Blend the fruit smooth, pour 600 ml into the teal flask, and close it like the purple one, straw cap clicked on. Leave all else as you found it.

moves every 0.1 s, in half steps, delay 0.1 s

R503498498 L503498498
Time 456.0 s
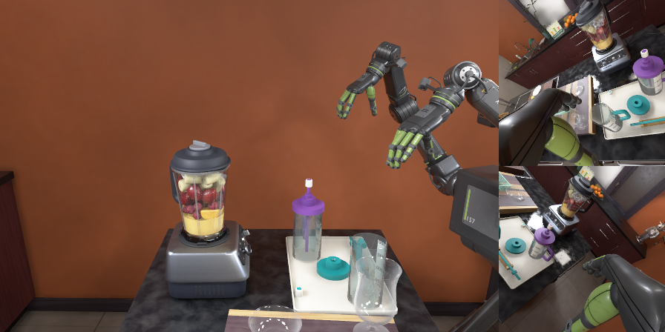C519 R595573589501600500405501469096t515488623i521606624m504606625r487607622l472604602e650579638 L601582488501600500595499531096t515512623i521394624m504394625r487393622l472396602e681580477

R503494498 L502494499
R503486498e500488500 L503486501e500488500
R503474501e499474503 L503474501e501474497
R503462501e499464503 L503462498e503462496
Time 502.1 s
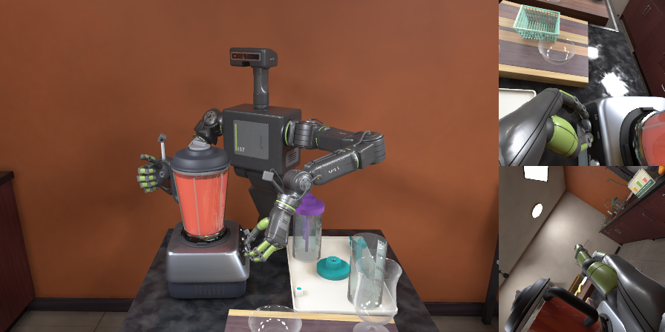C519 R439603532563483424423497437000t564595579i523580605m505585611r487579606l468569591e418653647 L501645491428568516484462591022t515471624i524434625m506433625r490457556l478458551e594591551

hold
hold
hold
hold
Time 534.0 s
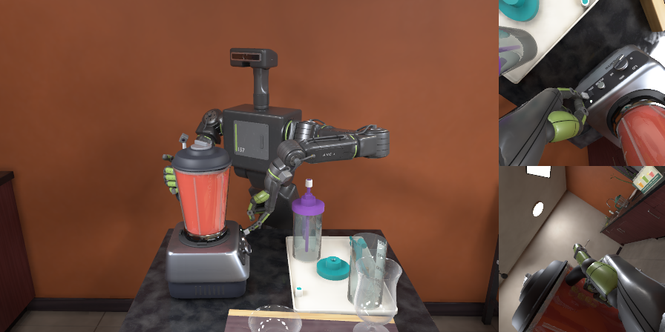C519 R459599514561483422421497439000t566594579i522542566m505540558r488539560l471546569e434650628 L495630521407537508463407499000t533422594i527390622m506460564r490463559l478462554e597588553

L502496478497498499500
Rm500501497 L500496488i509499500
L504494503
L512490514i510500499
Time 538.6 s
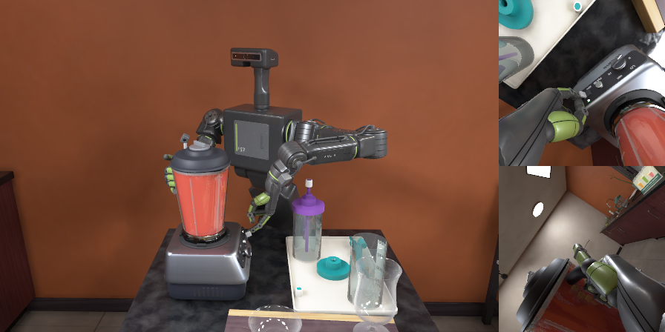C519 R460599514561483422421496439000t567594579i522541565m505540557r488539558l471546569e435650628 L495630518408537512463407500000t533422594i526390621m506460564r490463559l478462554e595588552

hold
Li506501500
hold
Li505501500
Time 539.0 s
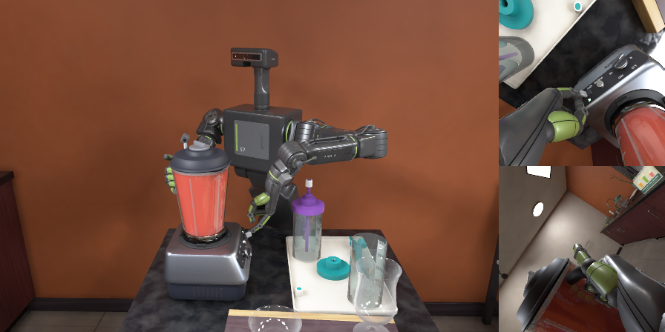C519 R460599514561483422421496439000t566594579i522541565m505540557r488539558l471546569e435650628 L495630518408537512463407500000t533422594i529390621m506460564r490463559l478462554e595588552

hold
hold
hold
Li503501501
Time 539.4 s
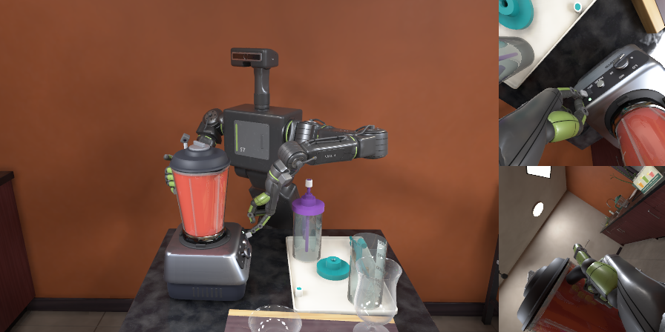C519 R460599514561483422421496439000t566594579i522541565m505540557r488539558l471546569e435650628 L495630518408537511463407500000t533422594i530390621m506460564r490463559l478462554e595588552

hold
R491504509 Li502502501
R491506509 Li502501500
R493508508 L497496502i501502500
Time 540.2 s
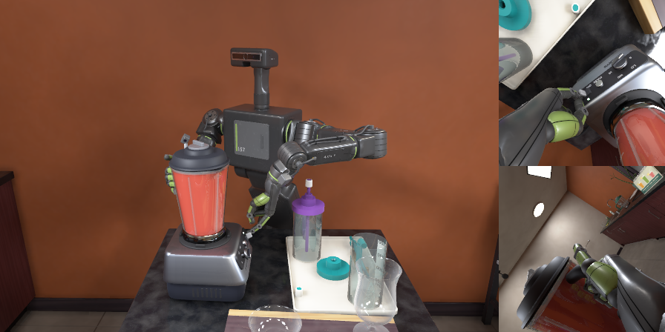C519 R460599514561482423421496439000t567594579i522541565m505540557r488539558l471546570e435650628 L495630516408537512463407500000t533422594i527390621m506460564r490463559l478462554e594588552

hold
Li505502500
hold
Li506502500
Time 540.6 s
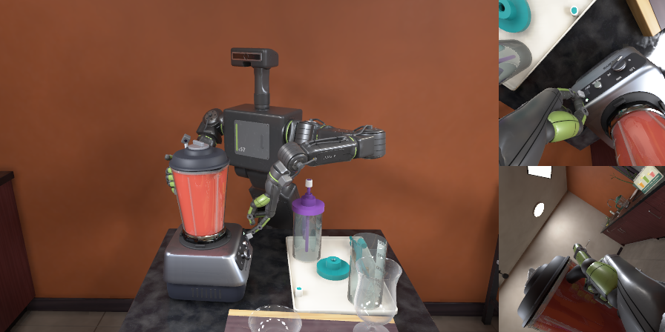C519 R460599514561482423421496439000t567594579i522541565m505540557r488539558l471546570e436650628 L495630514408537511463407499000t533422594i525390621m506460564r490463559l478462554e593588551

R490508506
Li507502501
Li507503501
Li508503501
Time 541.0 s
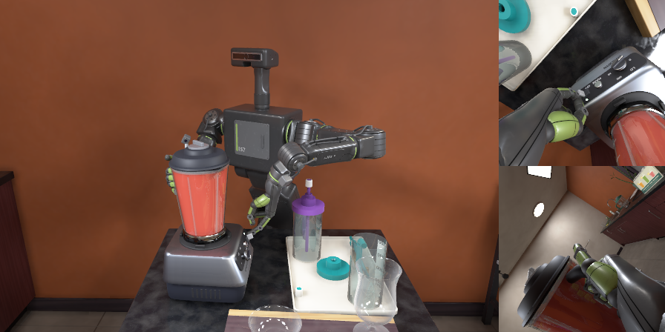C519 R461600514561482423421496439000t567594579i522541565m505540557r488539558l471546570e436650628 L495629514408537511463407500000t533422594i526389621m506460564r490463559l478462554e593587551

Li508503501
Li507503501
hold
Li506504501
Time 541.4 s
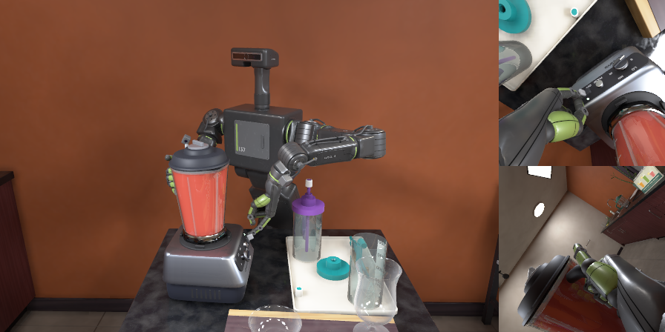C519 R461600514561482423421496439000t567594579i522541565m505540557r488539558l471546570e436651628 L495630514408537511462407500000t533422594i529389621m506460564r490463559l478462554e593587551

hold
hold
Li504505501
hold
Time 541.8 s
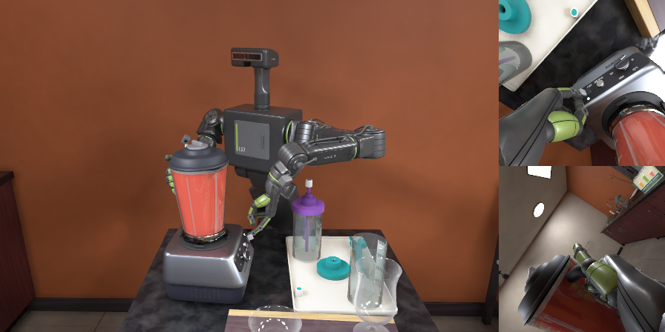C519 R461600514561482423421496439000t567594579i522541565m505540557r488539558l471546571e436651628 L495630514408538511462407500000t533422594i531389621m506460564r490463559l478462554e593587551

Li503505502
R490506506 L496496505
R489504504 L499494510i502505502
R488504500 L510490510
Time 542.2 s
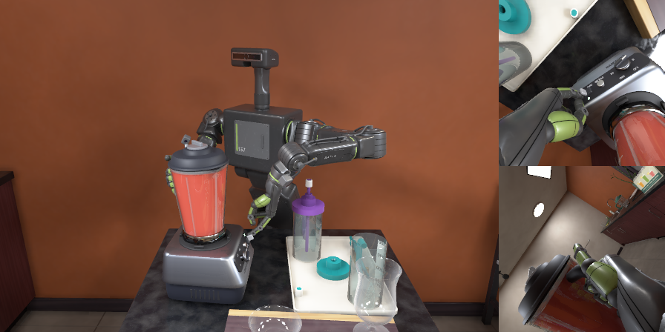C519 R461600514561482423421496439000t567594579i522541565m505540557r488539558l471546571e436651628 L496630514408538511462407500000t533422594i532390621m506460564r490463559l478462554e593587551

R489502497 L524486510498504501500
R489502497i500501497 L539480496500506500500i498500500
R491500496m500501497r500501498e484486495 L547476478500508500500i497497499
R490500499l500500498e479484496 L540480473498510501500i497496499
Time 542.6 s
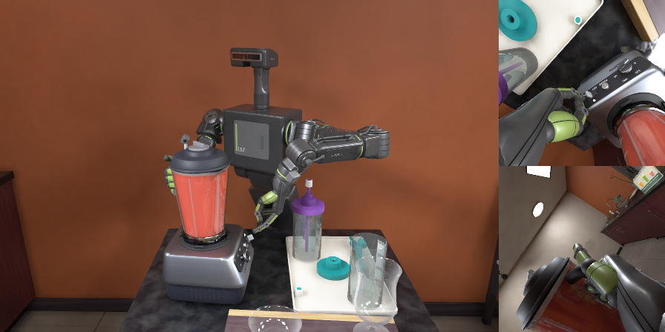C519 R460599512561483422421497439000t567594579i522540565m505539556r489538558l471546570e436649627 L502626513408537514463407502000t533422594i531394623m506460564r490463559l478462554e597588553

R488502500i500501497e483486498 L527484478498508501500i498497499
Rr499501498e489490497 L512490489500504500500
R493502504i500501497l500500499
hold
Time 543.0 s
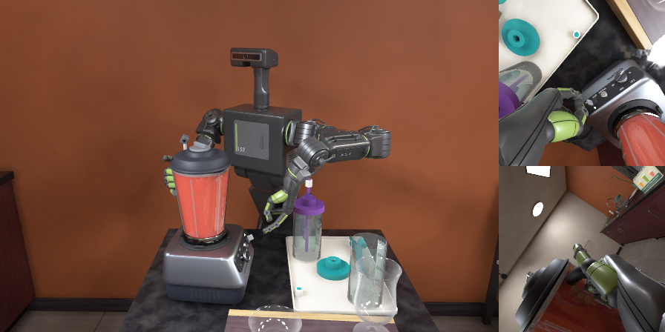C519 R460599511561483422421497439000t567594579i522540564m505539555r488538557l471546569e434647626 L507624509409537518463407504000t533422594i529390621m506460564r490463559l478462554e598588554

Rr500501498
Rl500500499
hold
hold
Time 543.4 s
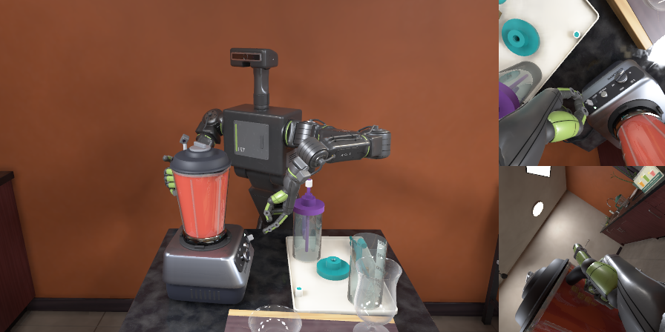C519 R460599511561483422421496439000t567594579i522540564m505539555r488538556l471545569e434647626 L507624509409537518463407504000t533422594i529390621m506460564r490463559l478462554e598588554

L501498502
Rl500500499
hold
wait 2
L498496505
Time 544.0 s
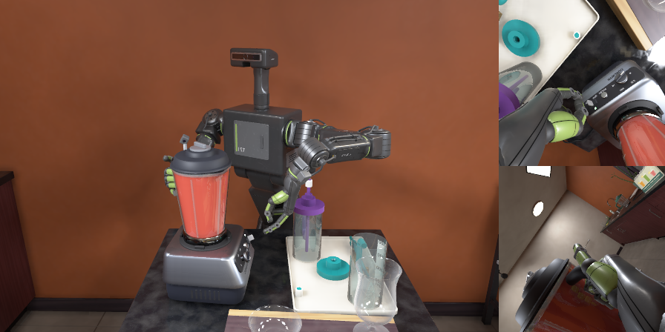C519 R460599511561483423421496439000t567594579i522540564m505539555r488538556l471545569e434647626 L508624509409537518463407504000t533422594i529390621m506460564r490463559l478462554e598588554

Lt500501502i500499499
Lt500516518i498494497m500499511r500500504l500501501
Lt496557533i495487492m499483538r499496528l501503513
Lt487590521i493486490m499444549r497464554l498488541
Lt483592494i495487490m499417530r496419544l493445547
Lt487560482i497492493m499429505r498413514l491414516
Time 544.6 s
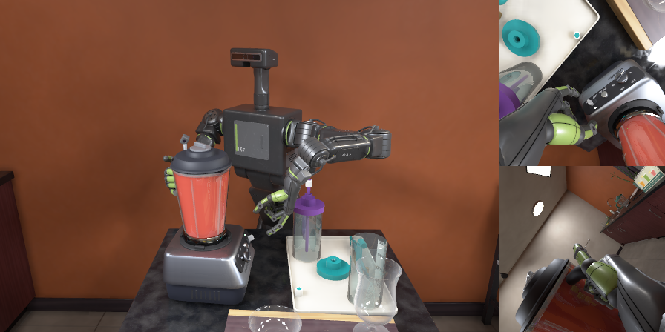C519 R460599510561483423421496439000t567594579i522540564m505539555r488538556l471545569e434647626 L508624509409537518463407504049t529475626i524378614m505442604r489458591l478465573e598588554

Lt494529483r500443491l494430490
Lm500487494r501479490l499468482
Lr501494496l500492491
Ll500495494
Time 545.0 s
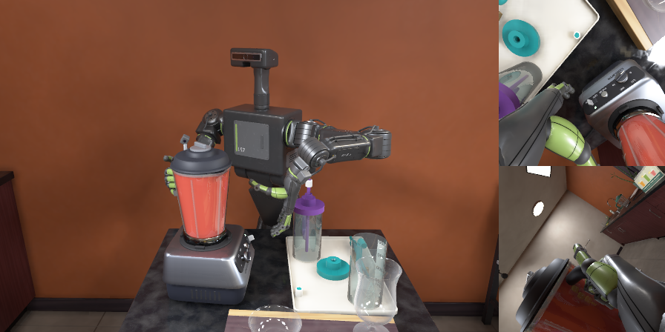C519 R460599510561483423421496439000t567594579i522540564m505539555r488538556l471545569e434647626 L508624509409537518463407504096t516536607i521371607m504371609r487371606l470380590e598588554

Ll499496495
Lt498500499
L497498504497504499500t499495505i500505505m500505505r500505504l501505505
L498500501491508496500
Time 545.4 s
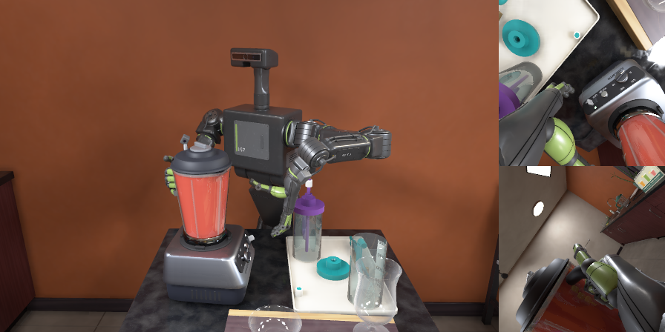C519 R460599510561483423421496439000t567594579i522540564m505539555r488538556l471545569e434647626 L508624509409537518463407504096t516536607i521370607m504369608r488369604l470376585e598588554

L497504495483514494500i500506505m500505505r500505504
L497508490473524492500t500497502i500504503m500505503r500504504l500499499
L497512486463530491500t500497502m500503502
L497514483456534488500t500496501i500504502e491492496
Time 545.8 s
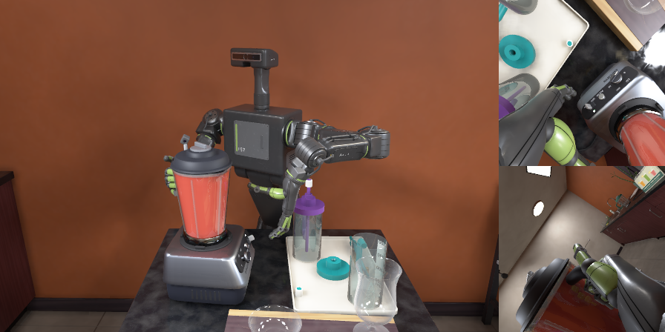C519 R461599510561483423421496439000t567594579i522540564m505539555r488538556l471545569e434647626 L508626507413543523461410519096t515531612i521377613m504376614r488375609l472384593e597588553

L496514484455538486500t500501499i500501500
L494514485456538488500t500498501i500502501m500501500
L496516484456536488500t500492505i500505502m500503501
L496514484455536486500t500484508i500509504m500505502
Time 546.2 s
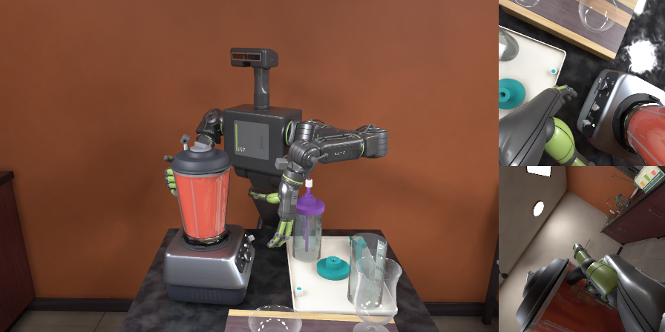C519 R461599510561483423421496439000t567594579i522540564m505539555r488538556l471545569e434647626 L508631503425559530464426557096t515529613i521380614m504377615r488377611l472382592e595587552

L497514486455536486500
L495516487456536488500t500508496i500494497m500497499
L497516486456536488500i500491496
L497516486456536488500t500511494
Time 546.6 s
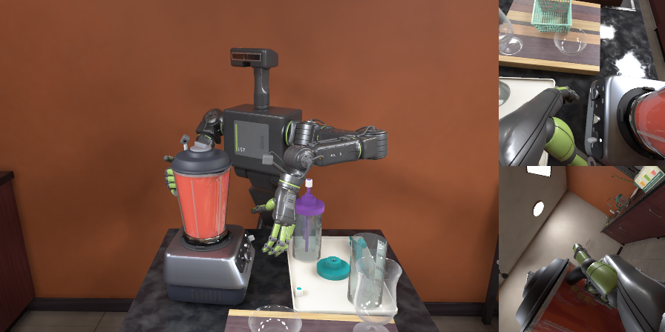C519 R461599510561483423421496439000t567594579i522540564m505539555r488538556l471545569e434647626 L508635498440575527479453586096t515517619i521386617m504381616r488377611l472382592e595588552

L496514489458536487500m500499500
L497514490461534487500e506502503
L496512493467528491500
L497506495476520493500
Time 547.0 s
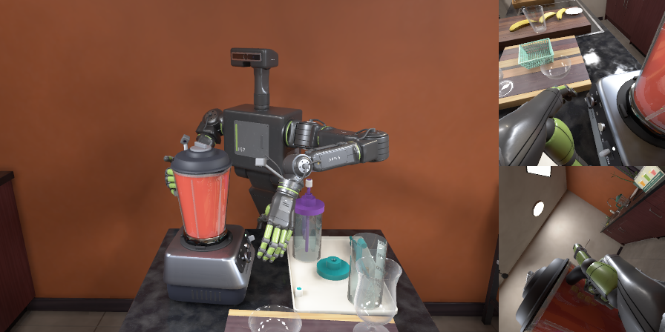C519 R461599510561483423421496439000t567594579i522540564m505539555r488538556l471545569e434647626 L508640494454587516502483599096t515527614i521379614m504377615r488377611l472382592e596590553

L497502499485510497500
L499500503493504499500
hold
hold
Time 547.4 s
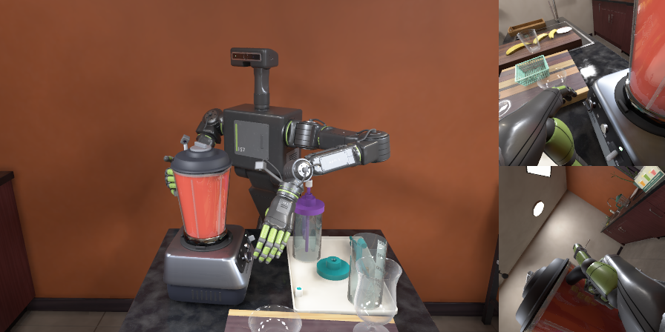C519 R461599510561482423421496439000t567594579i522540564m505539555r488538556l471545569e434647626 L508641492458590509512496599096t515527614i521379614m504377615r488377611l472382592e597590553

hold
hold
hold
L496494505
hold
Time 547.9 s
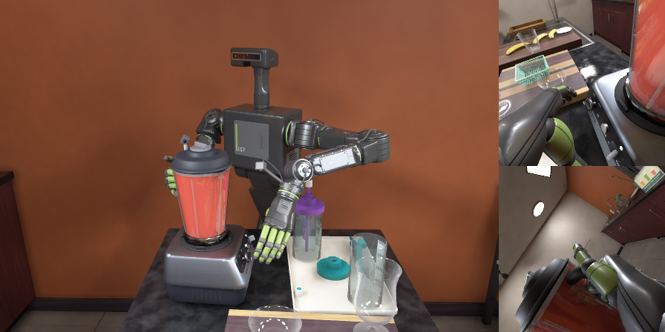C519 R461599510561482423421496439000t567594579i522540564m505539555r488538556l471545569e434647626 L508642492458590509512496599096t515527614i521379614m504377615r488377611l472382592e597590553

hold
L498496505
hold
L498498505
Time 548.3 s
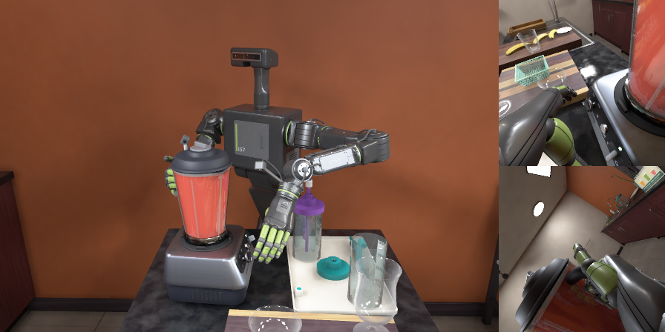C519 R461599510561482423421496439000t567594579i522540564m505539555r488538556l471545569e434647626 L508641493458590509512495599096t515527614i521379614m504377615r488377611l472382592e597590553

L491504505
L483510507
L481514506
L479514507
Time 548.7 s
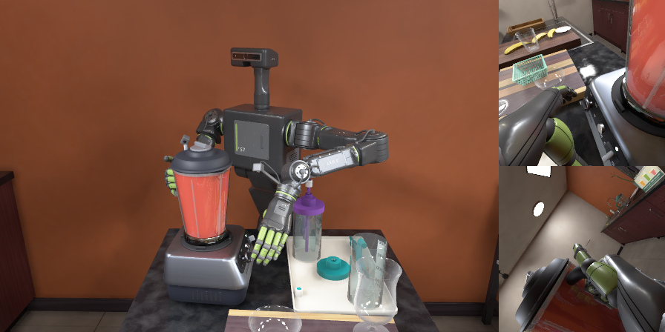C519 R461599510561482423421496439000t567594579i522540564m505539555r488538556l471545569e434647626 L506643493458590509512495599096t515527614i521379614m504377615r488377611l472382592e596590552

L481514506
L481512506
L487506505
hold
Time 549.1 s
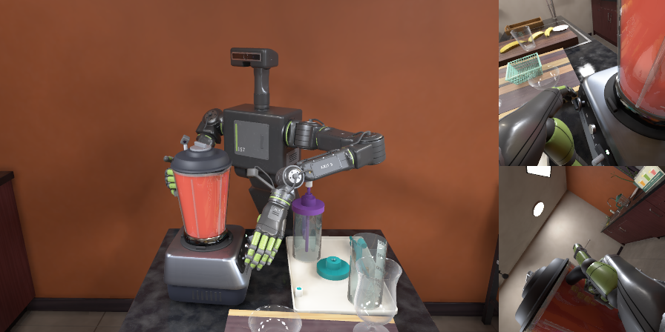C519 R461599510561482423421496439000t567594579i522540564m505539555r488538556l471545569e434647626 L502647493458590509512496599096t515527614i521379614m504377615r488377611l472382592e593591550

hold
Lt500499501i500504503m500505503r500505504l500505505
Lt501488507i500511508m500513508r500513508l500512509
Li500512508m500512508r500513508l500512509
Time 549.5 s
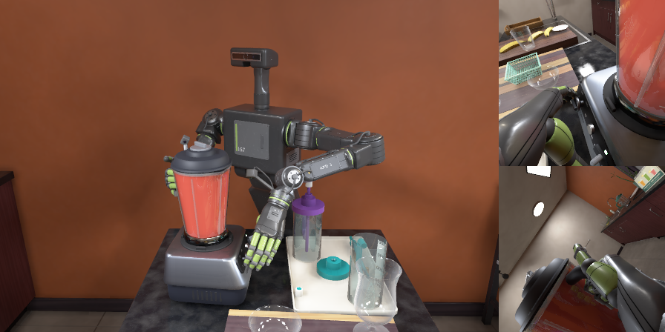C519 R461599510561482423421496439000t567594579i522540564m505539555r488538556l471545569e434647626 L502647493458590509512496599096t515526615i521381616m504380617r488380614l472386595e592591550

Li500510506m500511506l500506504
Lt500502500i500500499m500505503r500504503l500501500
Lt500502497i500509503m500500499r500505502l500499500
Lt501491502i500514505m500501499
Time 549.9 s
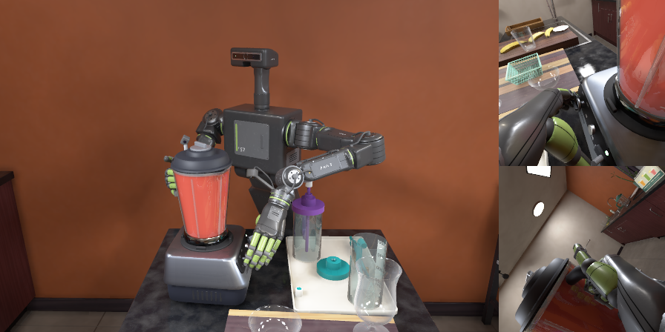C519 R461599510561482423421496439000t567594579i522540564m505539555r488538556l471545569e435647626 L502647493458590509511496599096t515521619i521384619m504391624r488391621l473398604e592591550

Lt501480505i499518507m500506500
Lt501478506i499519506m500507501
Lt501480505i499522507m500507502r500501500l500501500
R489500509 Lt501483503i499527508m501510503r500504500l500503502
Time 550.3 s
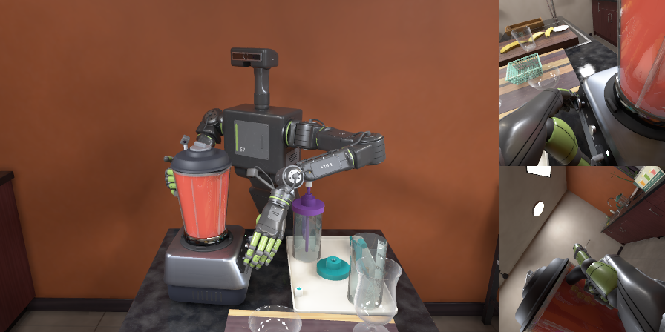C519 R461599510561482423421496439000t567594579i522540564m505539555r488538556l471545569e434647626 L502646493458590509511496599096t514511622i522387621m503395624r488395622l472397603e593591550

Lt501480503i499527508m501510502r499507500l500504502
Lt501481503i499522507m501507501
Lt501484503i498521506m501502500l500502501
Lt502490502i498517506m501497500
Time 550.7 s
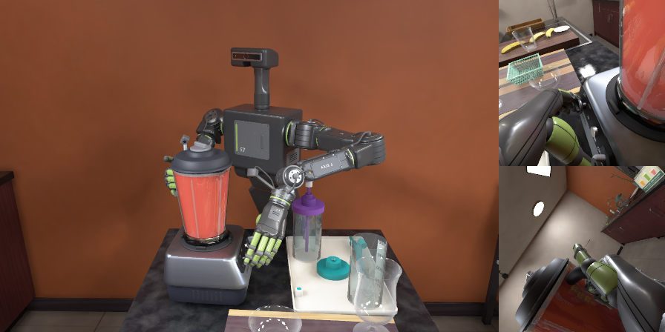C519 R461599510561482423421496439000t567594579i522540564m505539555r488538556l471545569e434647626 L502646492458590508511496599096t514511622i522389622m503402626r487402622l472401605e593591550

Lt502496501i499514505m501496500
Lt501499499i500513504m501496499
Lt501502498i499512504m501497499
L494502510t501503499m501497500
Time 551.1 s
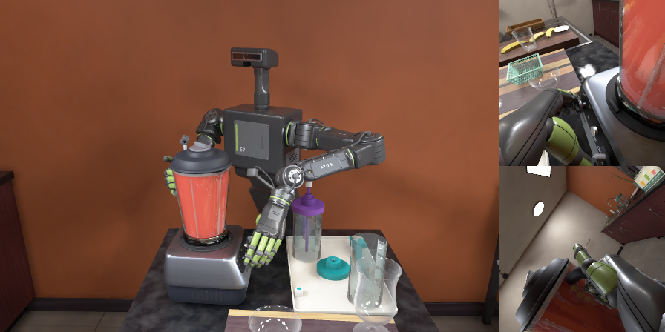C519 R460599510561482423421496439000t567594579i522540564m505539555r488538556l471545569e434647626 L502646492458590508511496599096t515512622i521389622m503399625r487402622l472401605e593591550

Lt501499500i499515505m501500500
Lt501490503i500518506m501504501
Lt501487503
Lt501487503i500519506
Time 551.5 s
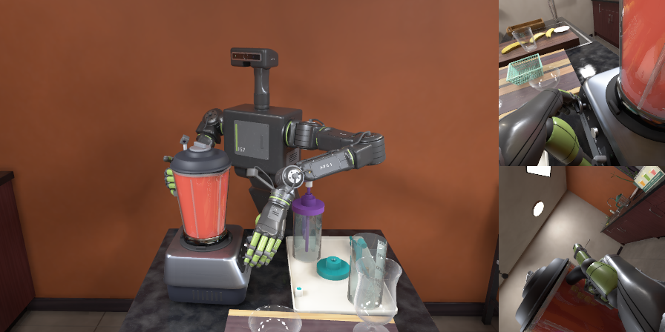C519 R460599510561482423421496439000t567594579i522540564m505539555r488538556l471545569e434647626 L502646492458590508511496599096t515513622i521390622m504398626r487402622l472401605e593591550

Lt500487502i500518505m500504500
L497496504500500500500t499492501i500516505m500502500
Lt498494501i499515505
Lm501500500
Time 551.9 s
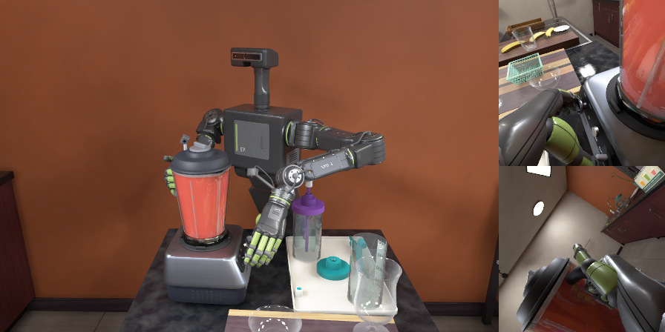C519 R460599510561483423421496439000t567594579i522540564m505539555r488538556l471545569e434647626 L502646493457590508511496599096t516511623i522390622m503400626r487402622l472401605e593591550

Li499516505
hold
hold
Lt499495501i500509503
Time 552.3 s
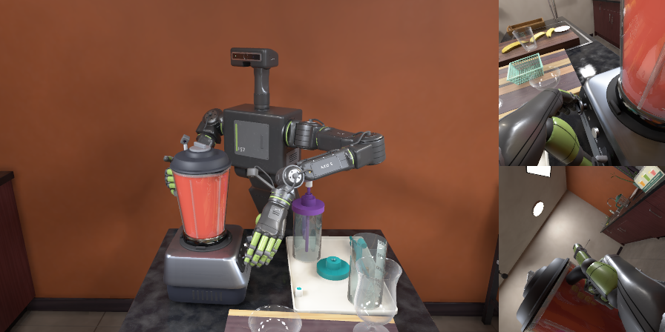C519 R461599510561483423421496439000t567594579i522540564m505539555r488538556l471545569e434647626 L502646492457590508510496599096t515513622i521391623m504400626r487402622l472401605e593591550

R489502509 Lt500499500i500502501m501500500
R490502508 Lt500502499i500499499m500498500r500498500l500498499
R491502505 Lt500504498i500496498m500496500r500496500l500496498
R492502502 Lt500506497i500496497m500490498r500492499l500494496
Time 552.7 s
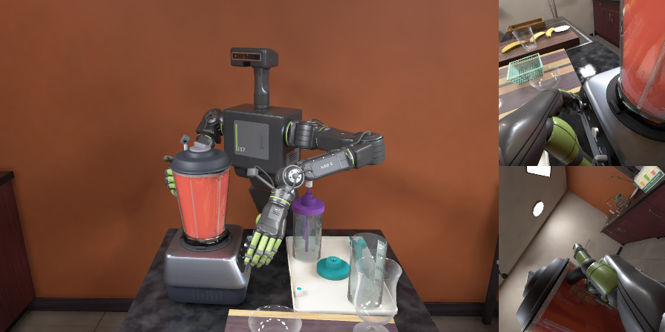C519 R461599510561483423421496439000t567594579i522540564m505539555r488538556l471545569e434647626 L502646492457590508510496599096t515514621i521389622m503399626r487401622l472400605e593591550

R494502501 L498496505t502510494i500489492m501486493r500483494l500489493
Rr500501498 L509490504502502499500t499507496i500489492m501486492r500485494
R495502503e490492499 L520480503r500490495l500491494
L528472501t499501499i500501500m500496498r500496497l500495496
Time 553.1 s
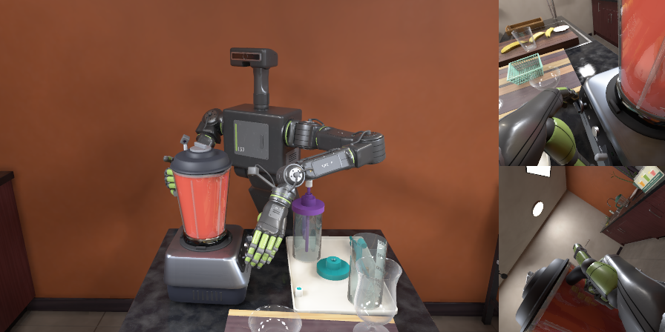C519 R460599509561483422421497439000t567594579i522540564m505539555r488538556l471545569e435647625 L503645493458590509511495599096t515524616i521379615m504383619r487384616l472389598e593591551

L526470502
L517480502i500504502
hold
hold
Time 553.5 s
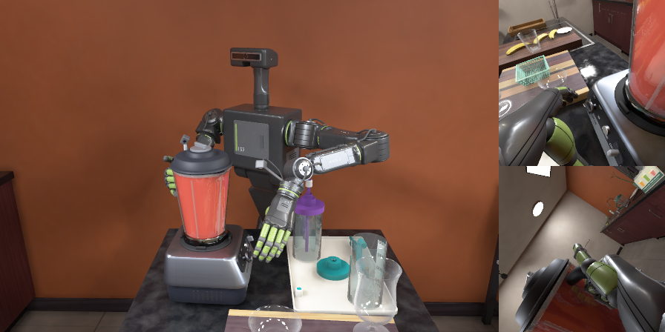C519 R460599509561483422421496439000t567594579i522540564m505539555r488538556l471545569e434646625 L508640493458590509511495599096t515524616i521382616m504381618r487382614l472385594e597591553

hold
hold
Ri500501497
L501498502
hold
Rr500501498l500500499
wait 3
Li500500501
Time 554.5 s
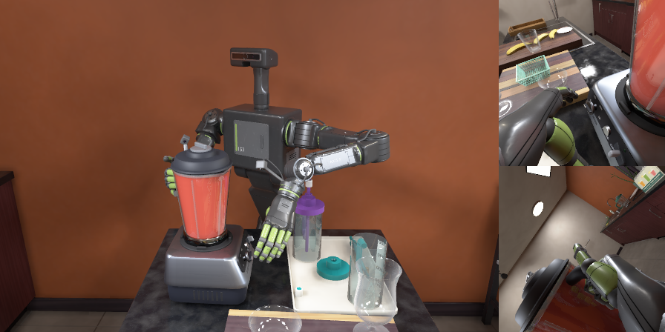C519 R461599509561483422421496439000t567594579i522540563m505539555r488538556l471545569e434646625 L508641492458590509511495599096t515524616i521382617m504381618r487382614l472385594e597591553

Lt500497502i501503503m500502501r500509503l500501501
Lt501494505i502508506m501506504r500543502l501520511
Lt500489506i502511506m502510506r502571477l504556507
Lt502491505m502510506r503561456l507571479
Lt500494502i501505502r502531457l505549457
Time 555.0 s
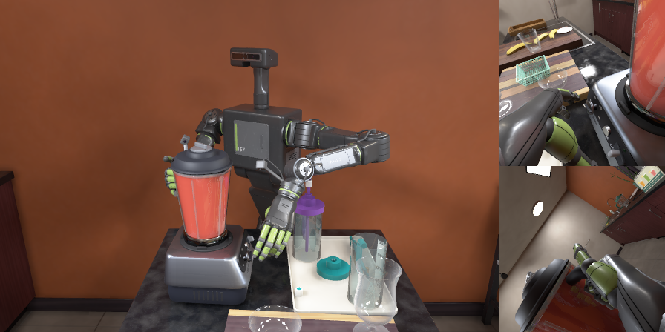C519 R461599509561483422421496439000t567594579i522540563m505539555r488538556l471545568e434646625 L508641492458590509511495599096t516518620i523389622m505387622r487429613l473412606e597591553

Lt499497501r501507478l503519463
Lr501501493
Ll501500497
Lr500500498l501500498
